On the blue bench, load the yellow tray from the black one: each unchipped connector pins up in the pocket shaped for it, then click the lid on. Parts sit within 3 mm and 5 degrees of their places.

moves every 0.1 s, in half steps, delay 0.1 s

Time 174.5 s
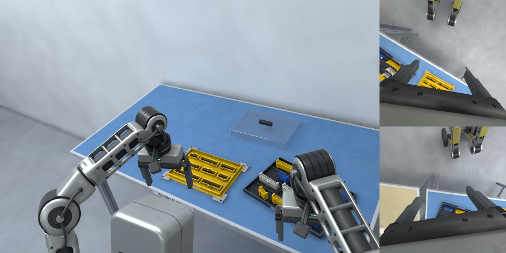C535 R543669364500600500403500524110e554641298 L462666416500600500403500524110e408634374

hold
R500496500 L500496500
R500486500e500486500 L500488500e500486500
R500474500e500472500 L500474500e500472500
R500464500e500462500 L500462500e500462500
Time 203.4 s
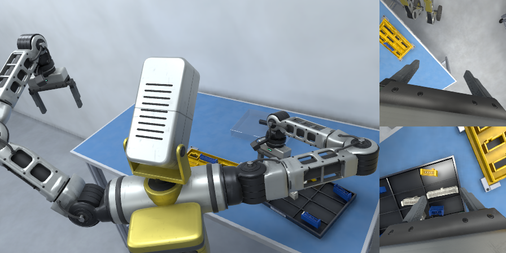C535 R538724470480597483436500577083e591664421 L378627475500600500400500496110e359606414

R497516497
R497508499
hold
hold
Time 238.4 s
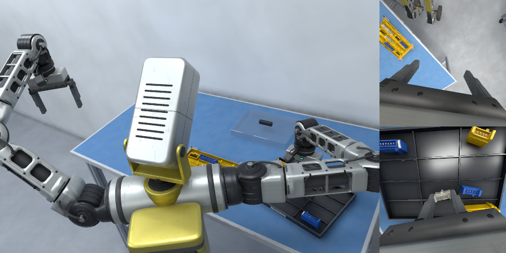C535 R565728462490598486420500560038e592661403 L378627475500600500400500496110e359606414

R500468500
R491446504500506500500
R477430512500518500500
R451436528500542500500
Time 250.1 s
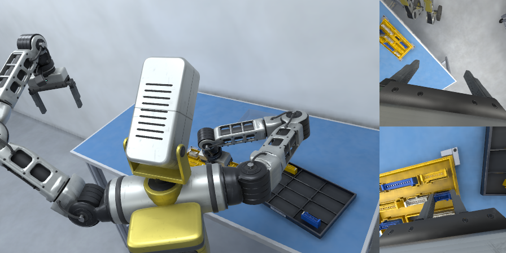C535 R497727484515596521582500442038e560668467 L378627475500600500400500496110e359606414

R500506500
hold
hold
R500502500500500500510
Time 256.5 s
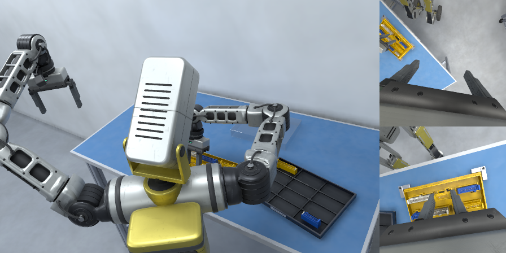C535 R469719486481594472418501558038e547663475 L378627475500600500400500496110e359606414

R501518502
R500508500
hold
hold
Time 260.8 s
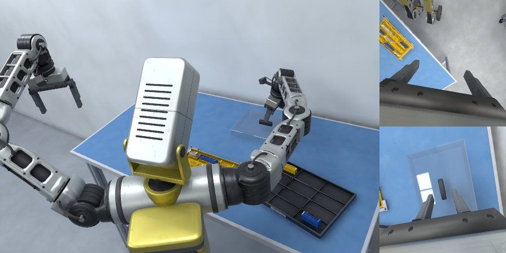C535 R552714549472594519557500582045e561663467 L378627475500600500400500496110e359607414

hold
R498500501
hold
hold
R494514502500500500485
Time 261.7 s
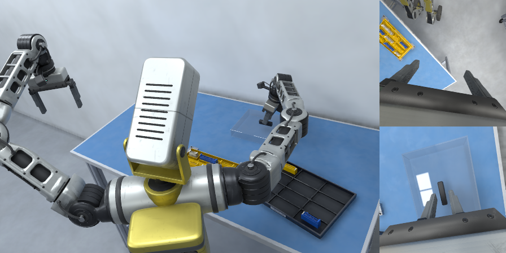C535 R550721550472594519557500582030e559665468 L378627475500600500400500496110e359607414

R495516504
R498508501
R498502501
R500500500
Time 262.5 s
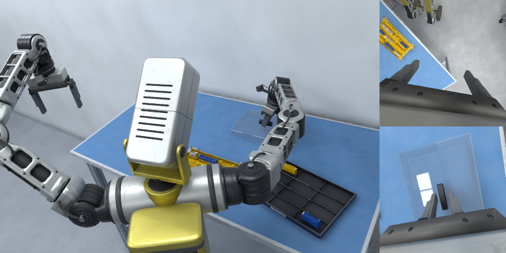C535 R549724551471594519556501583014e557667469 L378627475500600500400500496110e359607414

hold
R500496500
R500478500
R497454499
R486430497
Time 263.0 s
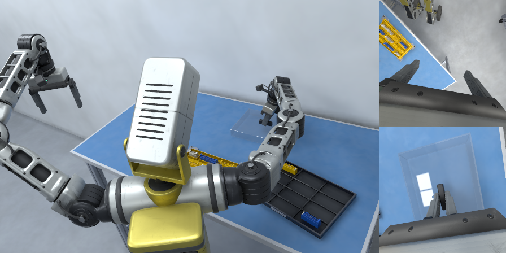C535 R549722551471594519556501583013e557666469 L378627475500600500400500496110e359607414

R466424496e510458492
R426448488e514464488
R390478479500500500500e514480488
R375496468e510492492
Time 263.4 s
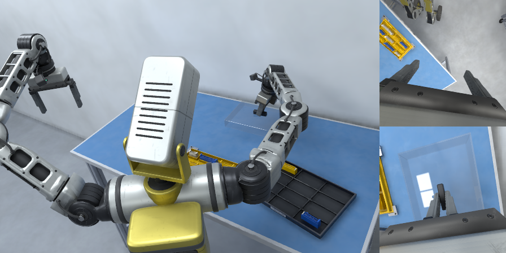C535 R540708550472594519557500582013e560659468 L378627475500600500400500496110e358606414

R376496459500500500500e508494493
R382496446e505492496
R388498435
R396500423
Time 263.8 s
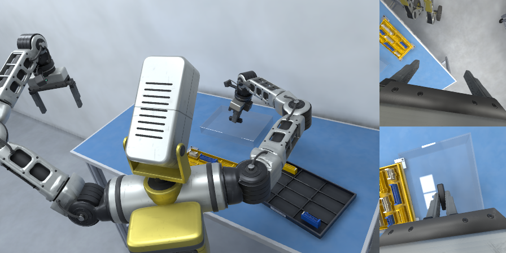C535 R513708541473594519557500582013e561657466 L378627475500600500400500496110e358606414

R402498412
R414498403500502500500
R424498395
R434502389
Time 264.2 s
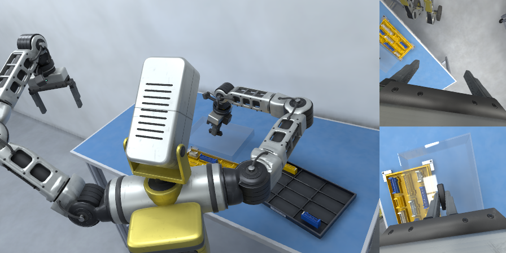C535 R492708523473594520558499582013e562655465 L378627475500600500400500496110e359606414

R445506389
R463520412e500498500
R477536442e499506503
R489534472e495508504
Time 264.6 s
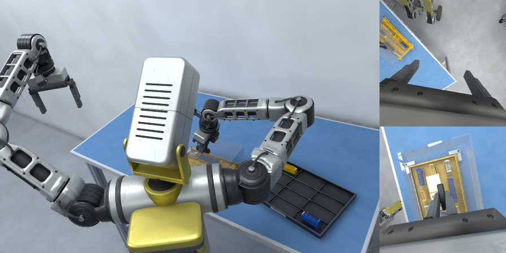C535 R480710500473594520558499582013e562653465 L378627475500600500400500496110e359606414

R498522490498500501500
R500510500
R501504502
hold
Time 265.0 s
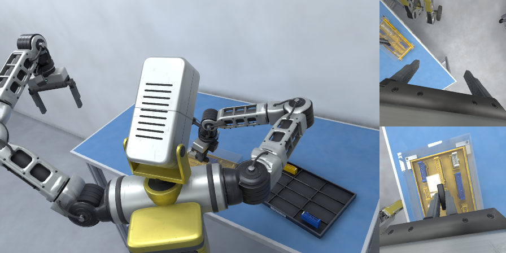C535 R478716496472594519558500582013e562655465 L378627475500600500400500496110e359607414

hold
hold
R500506500
R500516500503500501500
R501520502
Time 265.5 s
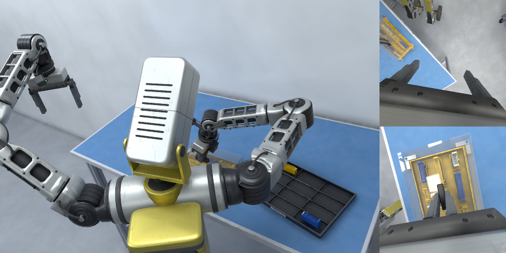C535 R478717497472594519558500582013e562655466 L378627475500600500400500496110e359606414

R500518500
R500516500
R500516500
R500514500
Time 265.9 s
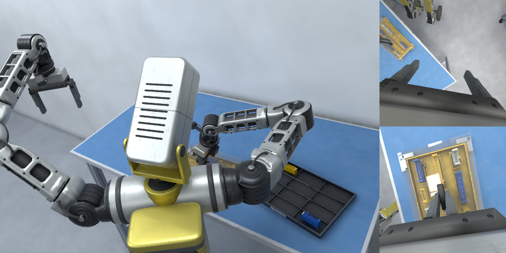C535 R478722497472594520558500582013e562658466 L378627475500600500400500496110e359606414

R500514500
R500518500
R500522500
hold
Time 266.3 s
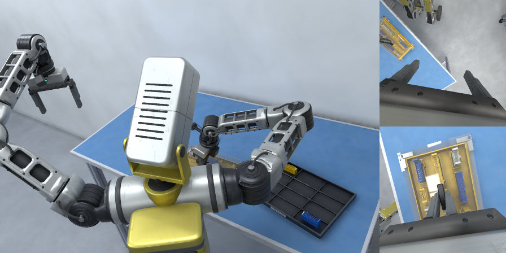C535 R478722497472594520558500582013e562658466 L378627475500600500400500496110e359606414

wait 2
R501510502
R500500500
R500498500
R501496502
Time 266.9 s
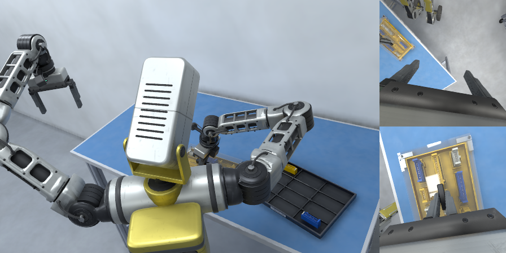C535 R478722497472594520558500582013e562659466 L378627475500600500400500496110e359607414

R501494502
hold
hold
hold
R500496500499500498521
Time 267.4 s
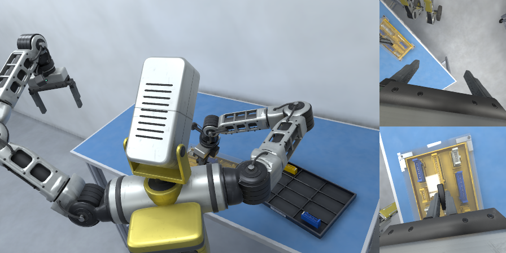C535 R478722497472594520558500582013e562659466 L378627475500600500400500496110e359606414

hold
hold
hold
R503490497
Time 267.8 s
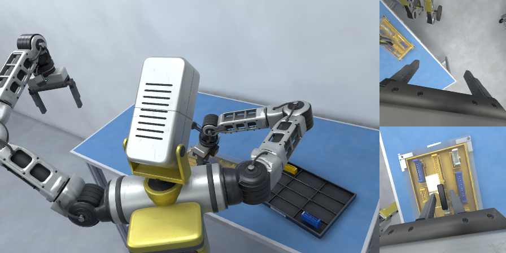C535 R478721497472594520558500582034e562658466 L378627475500600500400500496110e359606414

R504472494
R509444494
R510414494
R508404493e509452486
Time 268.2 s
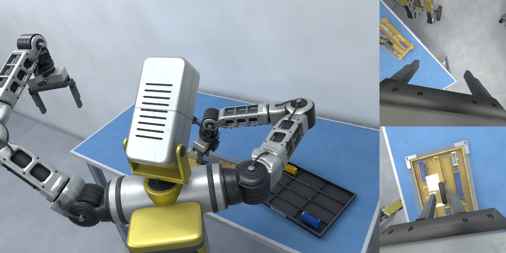C535 R480712496472594520558500582034e563655465 L378627475500600500400500496110e359606414

R503416497e504458490
R500440500e500470494
R500464500
R500482500
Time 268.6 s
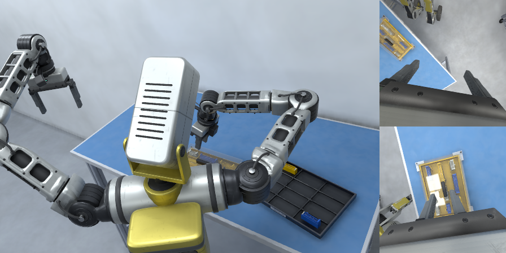C535 R480696495472594520558500582034e564647462 L378627475500600500400500496110e358606414

hold
hold
hold
hold
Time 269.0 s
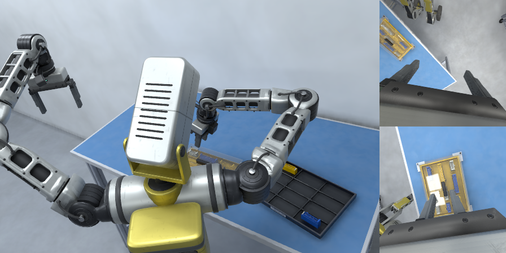C535 R480694495472594520558500582034e564646462 L378627475500600500400500496110e359606414

R500500500
hold
hold
hold
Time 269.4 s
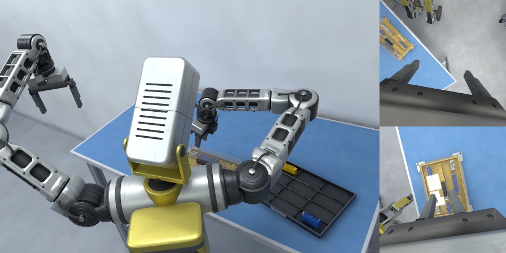C535 R480694495472594520558500582034e564646462 L378627475500600500400500496110e359606414

hold
hold
hold
hold
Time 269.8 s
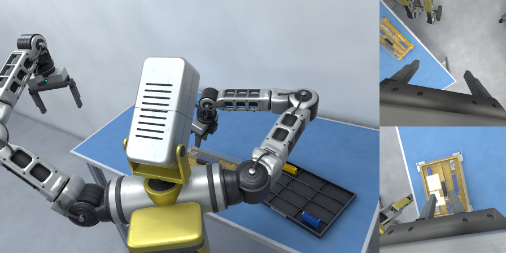C535 R480694495472594520558500582034e564646462 L378627475500600500400500496110e359606414

done
